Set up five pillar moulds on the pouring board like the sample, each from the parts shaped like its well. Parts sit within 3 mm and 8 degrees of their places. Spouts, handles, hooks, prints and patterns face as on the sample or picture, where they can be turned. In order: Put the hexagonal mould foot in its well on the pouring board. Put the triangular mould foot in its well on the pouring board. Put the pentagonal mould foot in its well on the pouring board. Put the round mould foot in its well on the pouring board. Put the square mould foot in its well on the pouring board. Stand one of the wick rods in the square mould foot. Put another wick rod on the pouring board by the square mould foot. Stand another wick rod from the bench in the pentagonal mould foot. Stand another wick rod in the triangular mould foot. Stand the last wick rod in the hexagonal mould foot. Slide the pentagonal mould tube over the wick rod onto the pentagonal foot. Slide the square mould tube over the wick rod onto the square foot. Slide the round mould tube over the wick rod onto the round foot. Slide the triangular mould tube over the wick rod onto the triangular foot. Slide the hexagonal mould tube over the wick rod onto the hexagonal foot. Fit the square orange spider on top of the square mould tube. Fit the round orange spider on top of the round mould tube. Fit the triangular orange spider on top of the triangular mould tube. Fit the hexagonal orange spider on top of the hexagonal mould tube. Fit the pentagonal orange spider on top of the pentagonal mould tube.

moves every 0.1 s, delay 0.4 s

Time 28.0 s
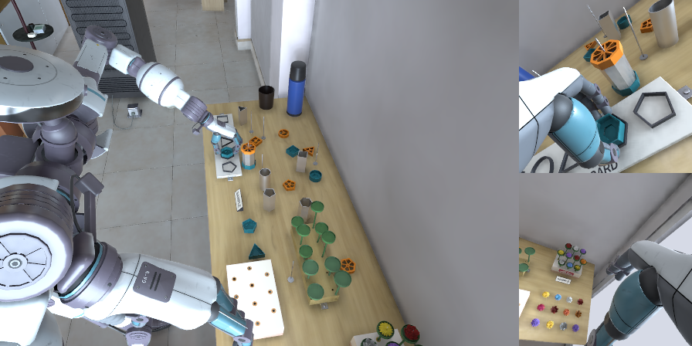C546 R477620292500600500599500488119t521486652i530630654m506630655e403648233 L464762534501600501401501486050t521479653i533408655m509409655e342658573

L500453498e483499496
L502449491500502500500e488500496
L505453480500503500500e499501499
L510466466500504501500
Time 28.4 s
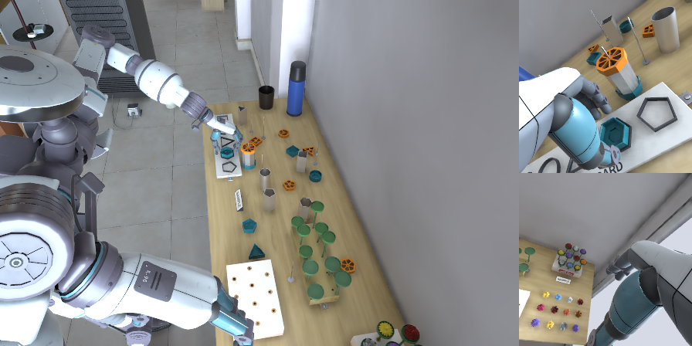C546 R477620292500600500599500488119t521486652i530630654m506630655e403648233 L465756534501600501401501486059t521483653i533403655m509403655e340658572

L514480455500505501500
L515494448500506500500
L515502446500506500500
L514506446499506500500
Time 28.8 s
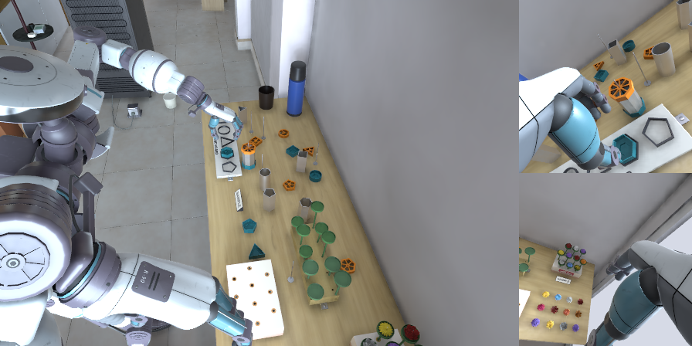C546 R477620292500600500599500488119t521486652i530630654m506630655e403648233 L466735528501600501401501489060t521483653i533402655m509402655e335657571

L514507446499506500500
L514508447500506500500e557504500
L514508447500506500500e560504496
L515507447499506500500e561504492
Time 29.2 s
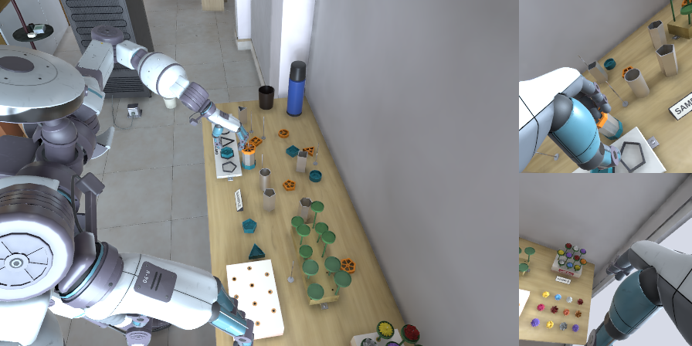C546 R477620292500600500599500488119t521486652i530630654m506630655e403648233 L472733507501600502400501497060t521483653i533402655m509402655e351658574

L514508446499506500500e562505489
L515508446500506500500
L514508447500506500500
L514508447499506500500
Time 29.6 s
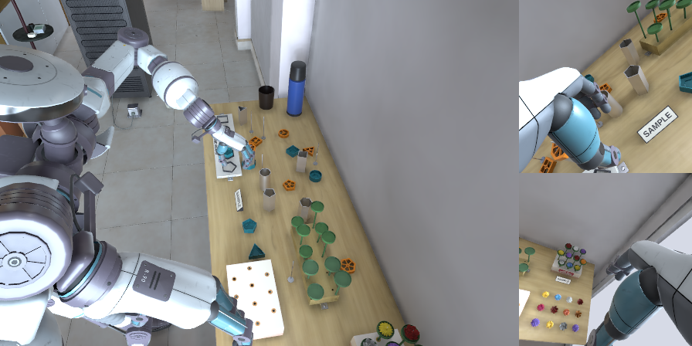C546 R477620292500600500599500488119t521486652i530630654m506630655e403648233 L478736484501600501400500506060t521483653i533402655m509402655e375660574

L514508446499506500500e558510475
L514507446500506500500e558508471
L514507447500506500500e555509468
L514508447499506500500e551511466
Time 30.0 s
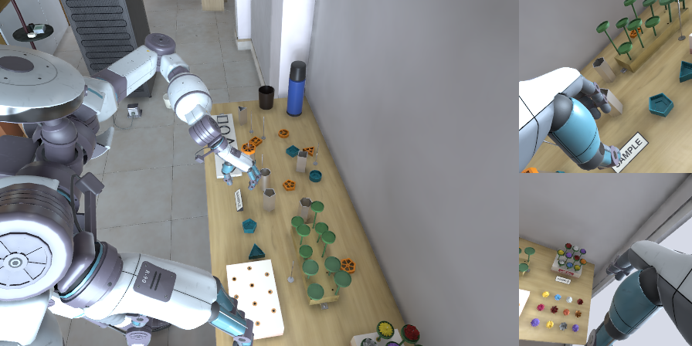C546 R477620292500600500599500488119t521486652i530630654m506630655e403648233 L484740461500600501401500514060t521483653i533402655m509402655e402663568

L514509447499506500500e548512464
L514509447500506499500e546512461
L513513449500506499500e541513460
L512520453499505500500e534517463
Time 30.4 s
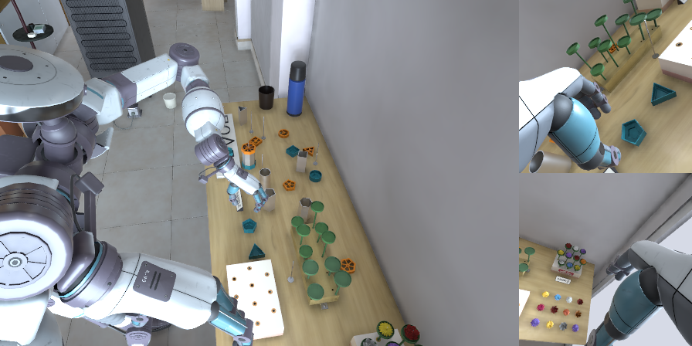C546 R477620292500600500599500488119t521486652i530630654m506630655e403648233 L490743439500600501403499523060t521483653i533402655m509402655e426667556

L511525461499504500500e526519468
L506527475e515520478
L503523488499501499500e505516489
L501514497
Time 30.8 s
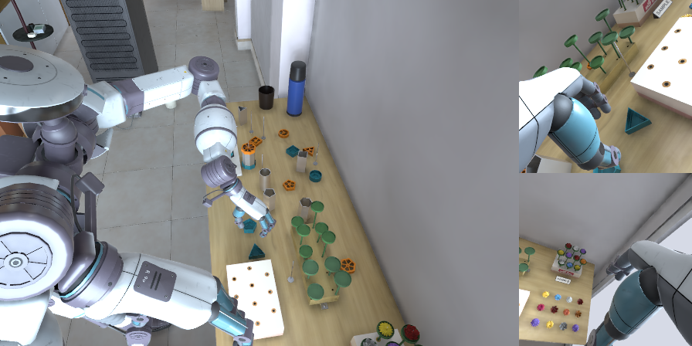C546 R477620292500600500599500488119t521486652i530630654m506630655e403648233 L496748416500600501405500531060t521483653i533402655m509402655e446672539

L499505500
L500500501
hold
hold
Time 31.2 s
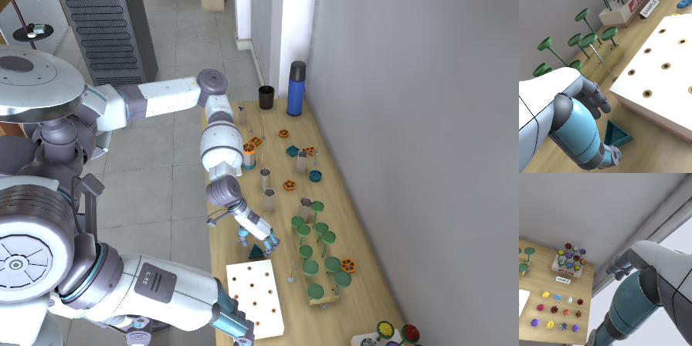C546 R478620291500600500599500488119t521486652i530630654m506630655e403648233 L498758407499600500406499534060t521483653i533402655m509402655e454679529

hold
L500502501500501500500
L500505501
L501507500
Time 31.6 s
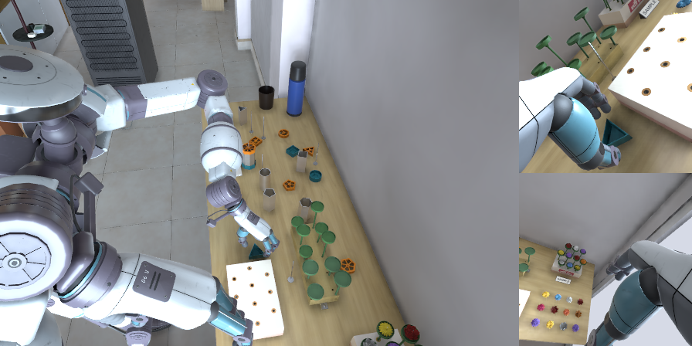C546 R477620292500600500599500488119t521486652i530630654m506630655e403648233 L498759407500600500406500534060t521483653i533402655m509402655e454680529

L501508500
L500507500
L500506500
L500506500
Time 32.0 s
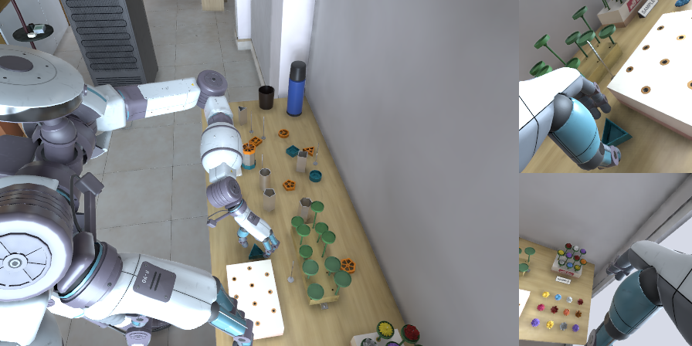C546 R477620292500600500599500488119t521486652i530630654m506630655e403648233 L498760407500600500406500535060t521483653i533402655m509402655e454681529

L500506500
L500504500
hold
hold
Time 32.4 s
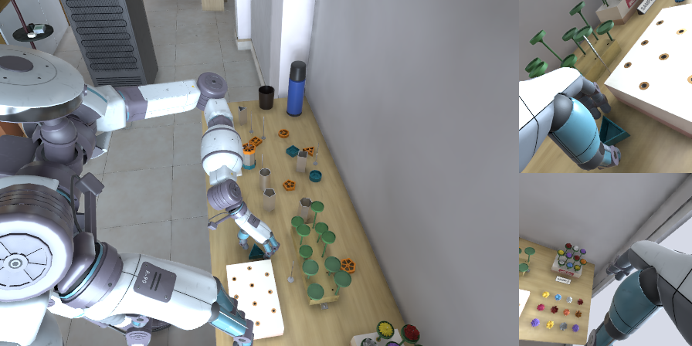C546 R477620292500600500599500488119t521486652i530630654m506630655e403648233 L499763407500600500406500535060t521483653i533402655m509402655e453683529

hold
L499501500t501495500i500503500m500504500
Lt501493500i500505500m500505500
Li500505500m500505500
Lt500496500i500505500m500505500
Lt500497500i500505500m500505500
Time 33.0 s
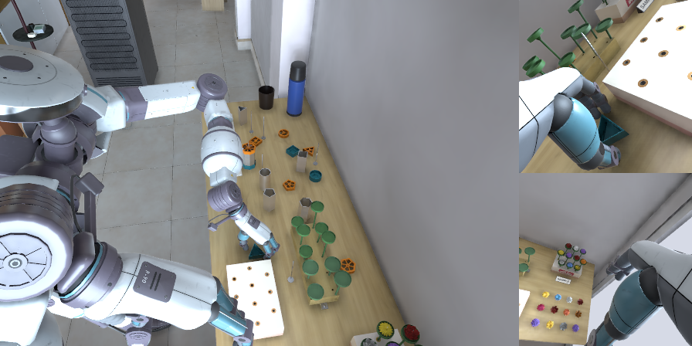C546 R477620292500600500599500488119t521486652i530630654m506630655e403648233 L499764407500600500406500535060t521483653i533402655m509402655e453684529

Lt500497500i500505500m500505500
Lt500496500i500505500m500505500
Lt500496500i500505500m500505500
Lt500496500i500505500m500505500
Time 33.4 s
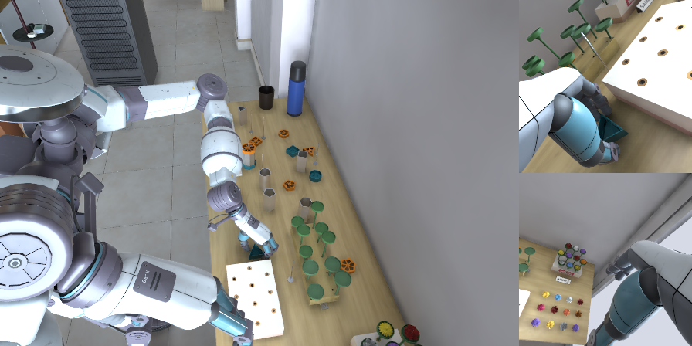C546 R477620292500600500599500488119t521486652i530630654m506630655e403648233 L498765407500600500406500535048t522476653i533407655m509408655e453684529

Lt499496500i500505500m500505500
Lt499501500i500501500m500506500
Li500499500m500506500
Lt500496499i500502499m500501499
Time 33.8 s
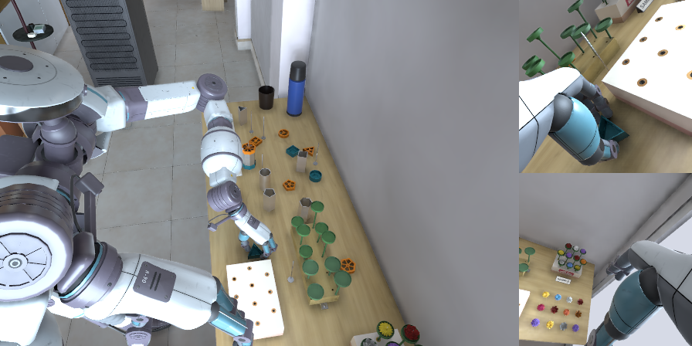C546 R477620292500600500599500488119t521486652i530630654m506630655e403648233 L498765407500600500406500535038t522473653i533414655m509414655e453684529

L500499500t501490498i500504499m500501498
L500491500t501489498i499505499
L499482503t501491499m500502499e502486503
L497472513501499500500t500493499m500503499e496479512
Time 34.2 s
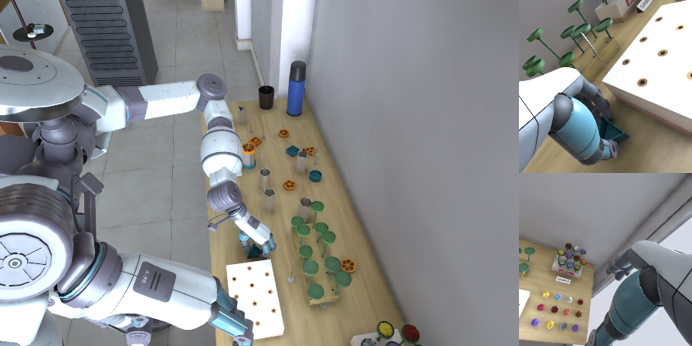C546 R477620292500600500599500488119t521486652i530630654m506630655e403648233 L498765407500600500406500535036t521474654i534416655m509419655e453684529

L494468526501497500500e486477522
L491471539500496500500e474478533
L488479547500495501500t501492499i499505499m500504499e466482539
L487485552500495500500t501491499i499506499e459485540
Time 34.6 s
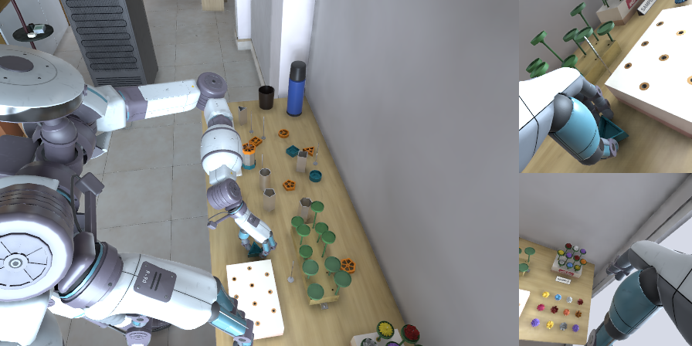C546 R477620292500600500599500488119t521486652i530630654m506630655e403648233 L498761407500600499406500535033t522470653i534417655m509418654e453682530

L488488553500495500500t501490499m500505499e454486539
L487491554500495501500t501490498e451487537
L487491554501495501500e450487534
L487491553501495500500e447488532
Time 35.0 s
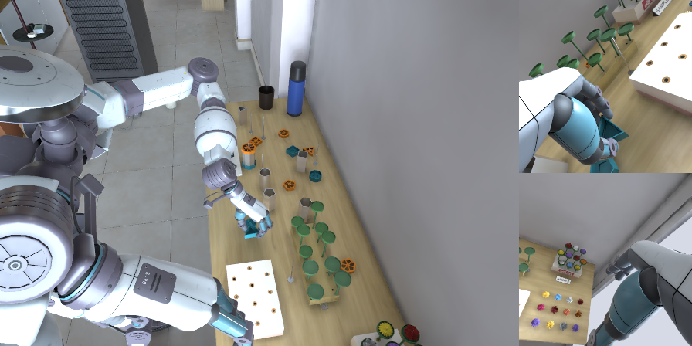C546 R477620292500600500599500488119t521486652i530630654m506630655e403648233 L495749422500600500405500530033t521471653i534417655m509418654e443673542

L488491553500494500500e445488528
L487492554500494501500e443489525
L487492554500495501500e441489522
L487491553500495500500e440490518
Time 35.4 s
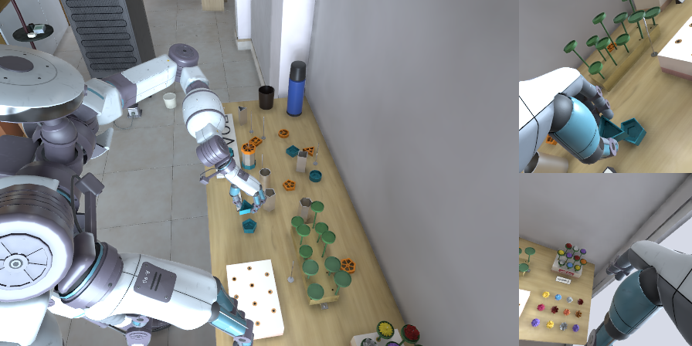C546 R477620292500600500599500488119t521486652i530630654m506630655e403648233 L489745445500600500403500523032t522470653i534417655m509418655e423667558

L487491553501494500500e440492515
L487491554501494500500e441492511
L487491554500495500500
L487492554500495501500
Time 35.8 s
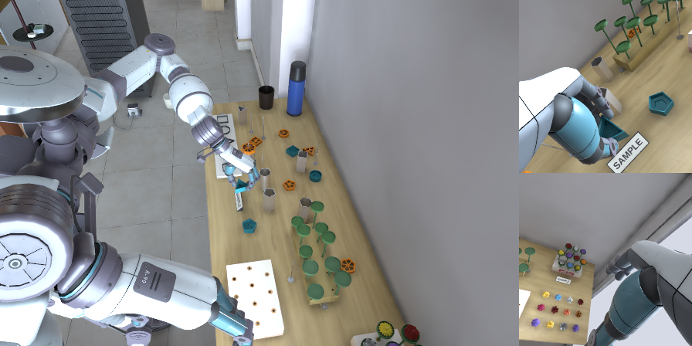C546 R477620292500600500599500488119t521486652i530630654m506630655e403648233 L484741468500600500401500515032t522470653i534417655m509418655e398663569

L488490554500495500500
L488491553500494500500
L487492553501494500500
L487491553501495500500
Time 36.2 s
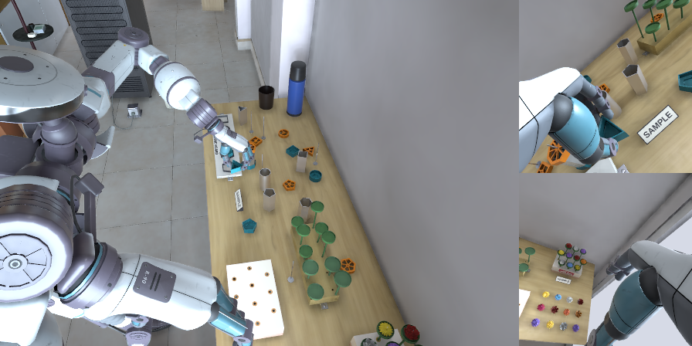C546 R477620292500600500599500488119t521486652i530630654m506630655e403648233 L478738490500600500400500507032t522470653i534417655m509418655e372659574

L487491554501495501500
L488492554500494501500e463500494
L487495554500494500500
L487500553500495500500
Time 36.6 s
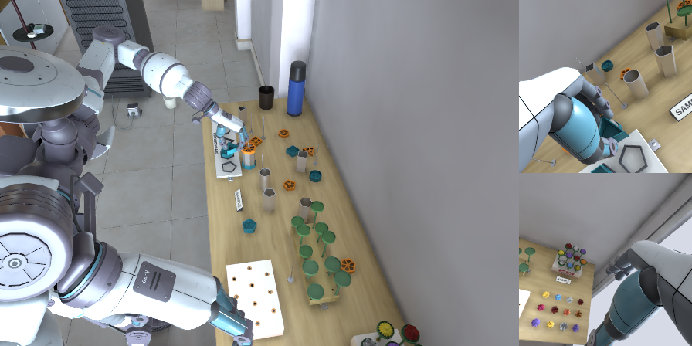C546 R477620292500600500599500488119t521486652i530630654m506630655e403648233 L473734513500600500400500499032t522470653i534417655m509418655e350658574

L487510551501495500500
L491524542501496500500
L493538531501497500500e495501499
L497547517500498500500e504503502
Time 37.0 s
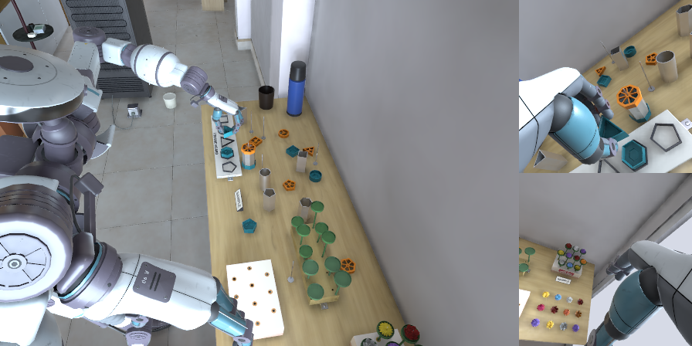C546 R477620292500600500599500488119t521486652i530630654m506630655e403648233 L468730536500600500400500491032t522470653i534417655m509418655e333657571

L499548506e511502504
L500540500e514502504
L500528499e510501503
L500516499e505502502
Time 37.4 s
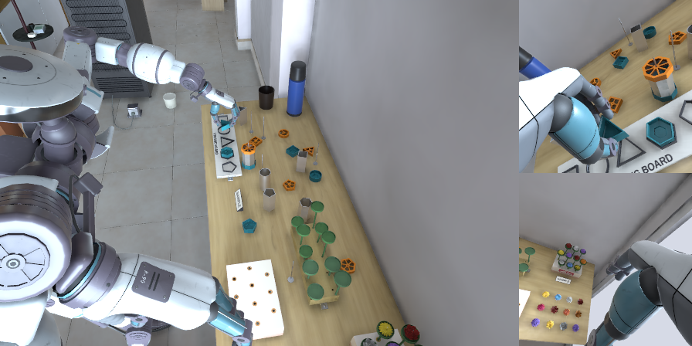C546 R477620292500600500599500488119t521486652i530630654m506630655e403648233 L463740554500600500401500486032t522470653i534417655m509418655e327657569

L500504499
hold
hold
L498502500499500500500
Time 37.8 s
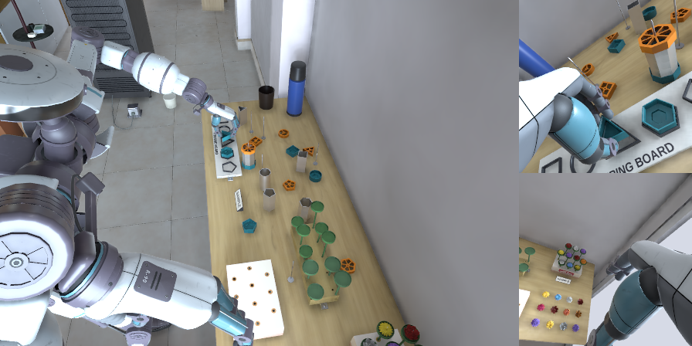C546 R477620292500600500599500488119t521486652i530630654m506630655e403648233 L462757556500600500401500485032t522470653i534417655m509418655e332657570

L498503500498499500500
L498505500
L499505500
L500507500
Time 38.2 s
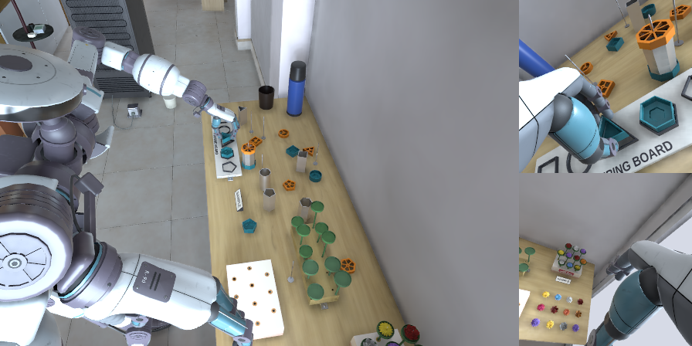C546 R477620292500600500599500488119t521486652i530630654m506630655e402648233 L462758555500600500401500485032t522470653i534417655m509418655e332658570

L500507500
L500505500
hold
hold
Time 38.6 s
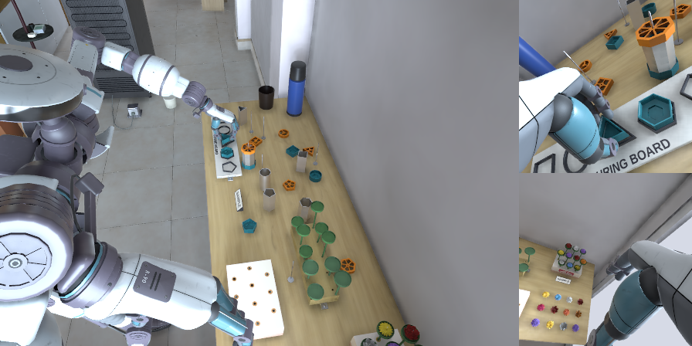C546 R477620292500600500599500488119t521486652i530630654m506630655e402648233 L462759555500600498401500484032t522470653i534417655m509418655e332658570

hold
L500500500t500495499i500503499m500502499
L500501500t501500500i500501500m500501500
L500502500t500501500i500499500m500499500
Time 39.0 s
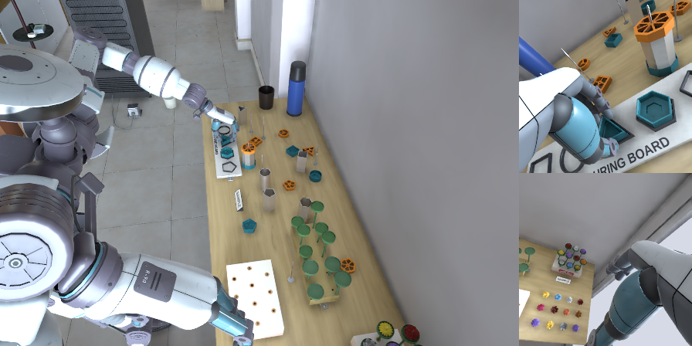C546 R477620292500600500599500488119t521486652i530630654m506630655e402648233 L462761555500600499401500484032t522470653i534417655m509418655e333658571

L500502500m500499500
L500502500t500501500i500498500m500498500
Lm500498500
L500503500t500505500i499493500m500493500
Lt500507500i499488500m500487500
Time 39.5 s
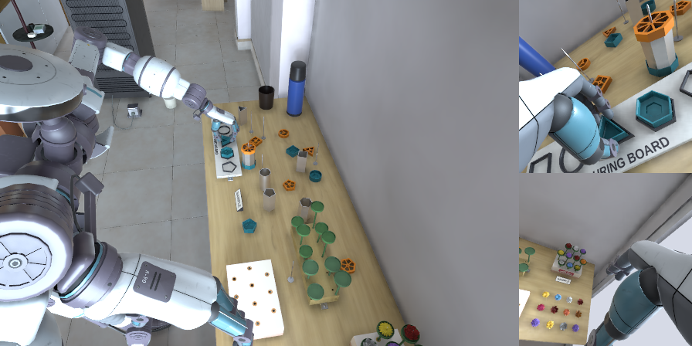C546 R477620292500600500599500488119t521486652i530630654m506630655e402648233 L462762555500600499401500484034t522472653i534416655m509418655e333658571

L500504500t500510500i499483500m500482500
Lt500507500i500490500m500482500
Lt500503500i501497500m500493500
Li501502500m500502500
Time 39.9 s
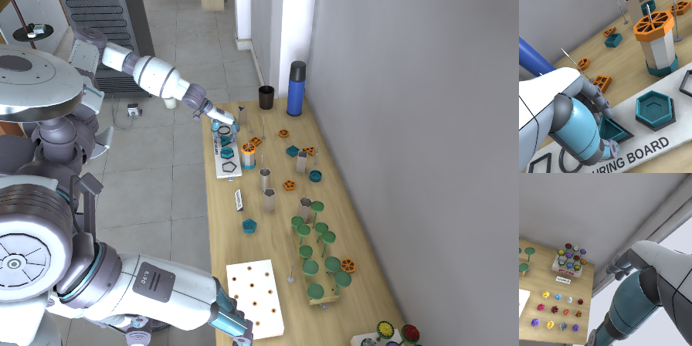C546 R477620292500600500599500488119t521486652i530630654m506630655e402648233 L462762555500600498401500484040t522475653i533413654m509414654e333658571

L500500500t500499500
Li500501500m500504500
L500498500t500502500i500498500m501500500
L500489500t500502500m500499500
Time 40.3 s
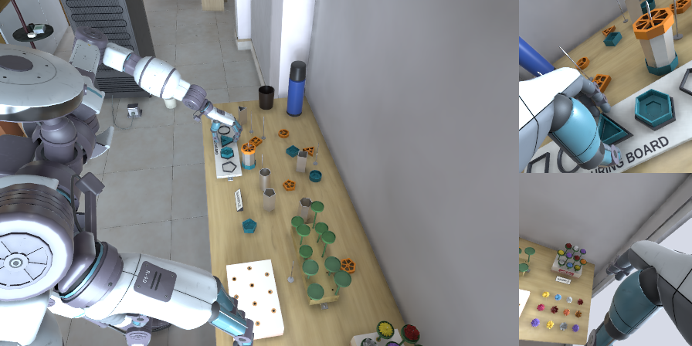C546 R477620292500600500599500488119t521486652i530630654m506630655e402648233 L462763555500600498401500484063t522482653i534401655m509398654e334658571

L500477500
L500463500
L499452499
L500446497e483499495
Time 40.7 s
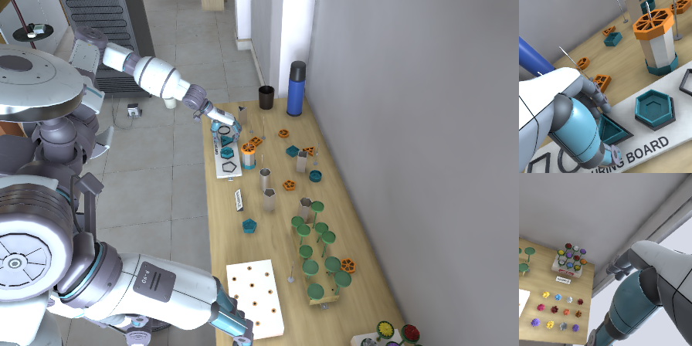C546 R477620292500600500599500488119t521486652i530630654m506630655e402648233 L462762555500600499401500484061t521482653i534401655m509401654e334658571

Re501501500 L502447492e487502496
L506455478e498503499
L509469463500499501500
L514480453
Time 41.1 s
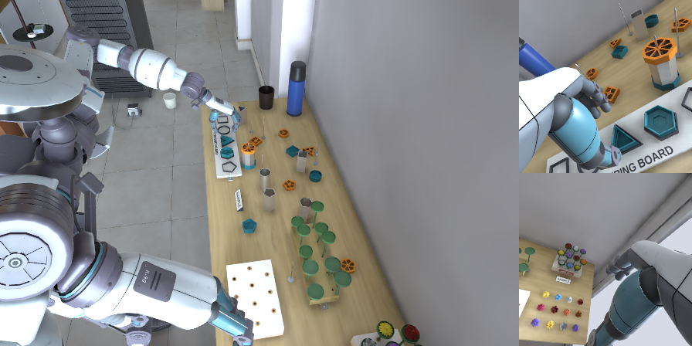C546 R477620292500600500599500488119t521486652i530630654m506630655e402648233 L462746555500600499401500484062t521483653i534400655m509401654e328656569

L514494447500499500500
L514504445500499500500
L514507445500499500500
L514509446500499500500
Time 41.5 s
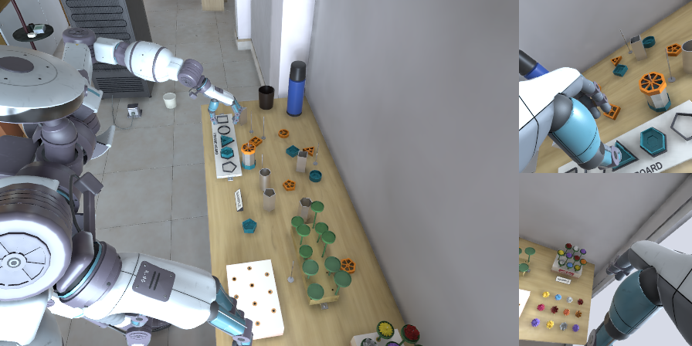C546 R477620292500600500599500488119t521486652i530630654m506630655e403648233 L464728544500600499401500483063t521483653i534400655m509401654e326657569

L514509446500499500500
L513508446500499500500
L513508445500499500500e562502501
L513509445500498500500
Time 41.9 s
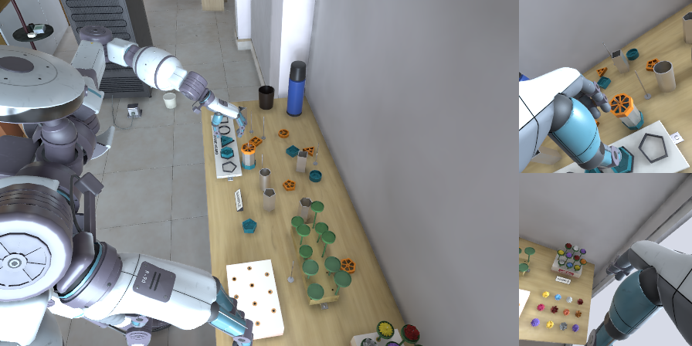C546 R477620292500600500599500488119t521486652i530630654m506630655e403648233 L470730521500600499402500481063t521483653i534400655m509401654e341657572

L514508446
L513510446500499501500
L514508446500499500500e572507484
L513508445500499500500e572507479
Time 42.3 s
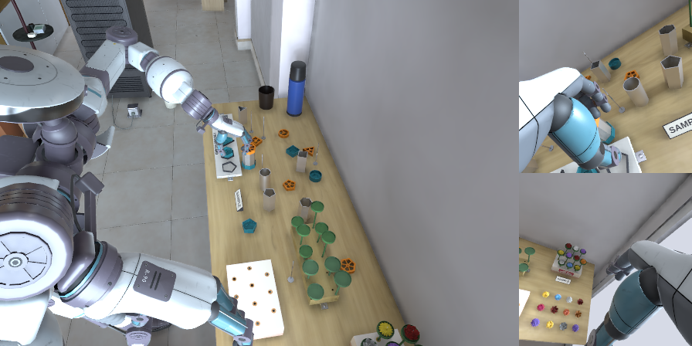C546 R477620292500600500599500488119t521486652i530630654m506630655e403648233 L476733498500600500402500479063t521483653i534400655m509401654e364659574

L514508445500499500500e571509474
L513509445e569512469
L513511446500499500500e566514465
L513515448500499500500e561516461
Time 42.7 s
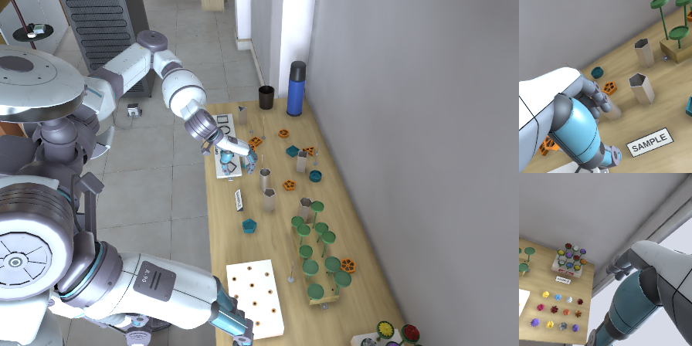C546 R477620292500600500599500488119t521486652i530630654m506630655e403648233 L482737475500600500403500477063t521483653i534400655m509401654e394661570

L512520451500499500500e554519460
L510529459e542523463
L507536468500499500500e530526469
L504533482e516522480
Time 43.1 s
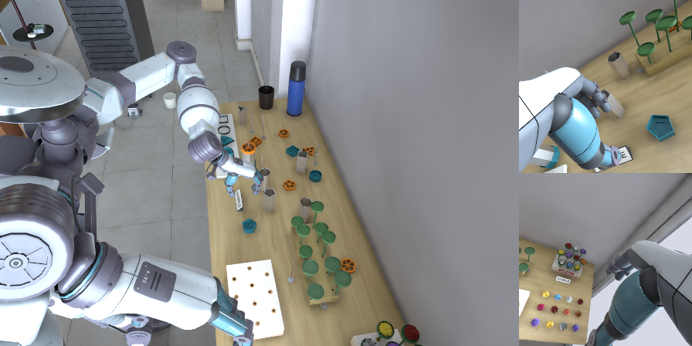C546 R477620292500600500599500488119t521486652i530630654m506630655e403648233 L487741452500600500403500475063t521483653i534400655m509401654e424666558

L501527492e506517490
L500514499
L500505501
hold
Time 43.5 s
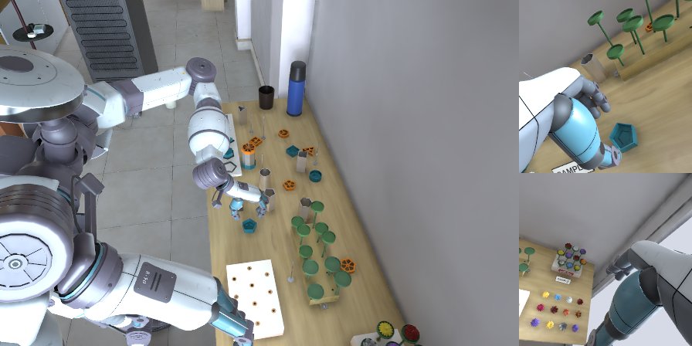C546 R477620291500600500599500488119t521486652i530630654m506630655e403648233 L491754436499600500404499474063t521483653i534400655m509401654e443675542

hold
L500506500
L500511500
L500513501
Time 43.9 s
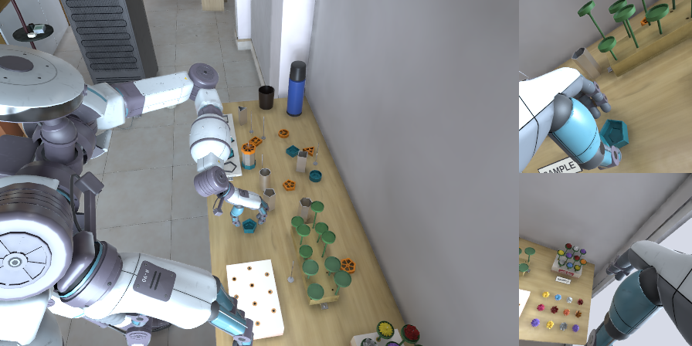C546 R477620292500600500599500488119t521486652i530630654m506630655e403648233 L491759435500600500404500474063t521483653i534400655m509401654e444679540

L500510501
L500507500
hold
hold
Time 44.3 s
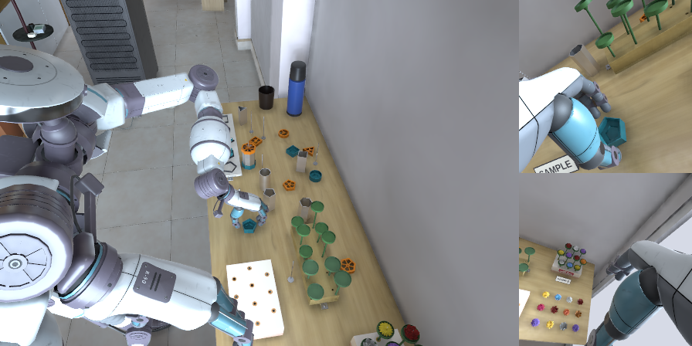C546 R477620292500600500599500488119t521486652i530630654m506630655e403648233 L491762435500600500404500474063t521483653i534400655m509401654e444681540

hold
L500500500t500496500i500504500m500503500
L500501500t500495500i500505500m500504500
Lt500495500i500505500m500504500
Lt500496500i500505500m500504500
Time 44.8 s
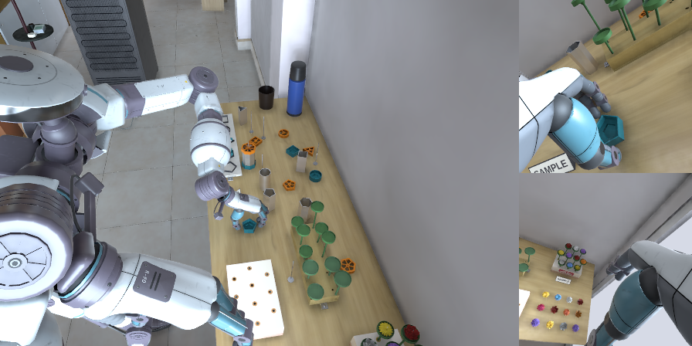C546 R477620292500600500599500488119t521486652i530630654m506630655e403648233 L491764435500600500404500474063t521483653i534400655m509401654e443683539

Lt500496500i500505500m500504500
Lt500496500i500505500m500504500
Lt500496500i500505500m500504500
L500498500t500496500i500505500m500504500
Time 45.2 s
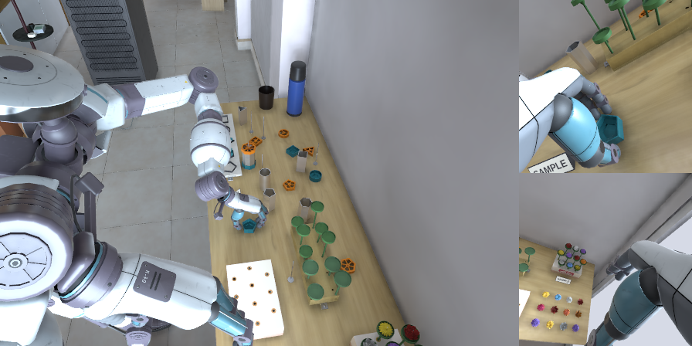C546 R477620292500600500599500488119t521486652i530630654m506630655e403648233 L491765435500600500404500474053t522479653i534405655m509405654e443683539

L500491500t500496500i500505500m500504500e502492500
L500481501500501500500t500501500i500499500m500504500e501486503
L498468506500504500500t500496499i499502499m500501500e494479511
L495462514500507500500t500490498i499504499m500502499e484473521
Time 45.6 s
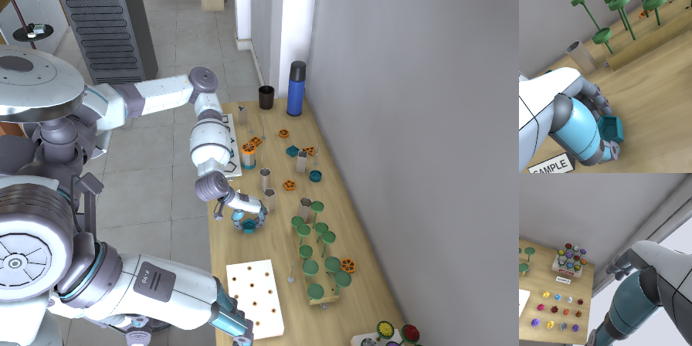C546 R477620292500600500599500488119t521486652i530630654m506630655e403648233 L491765435500600500404500474044t522475653i534411655m509409654e443683539

L492466525500512500500t501484497i499507499m500504499e468470533
L489476534500517500500i499507499m500505498e452473540
L488487539500519500500t501486497i499509498m500507498e442479542
L488494539500519500500e439483538
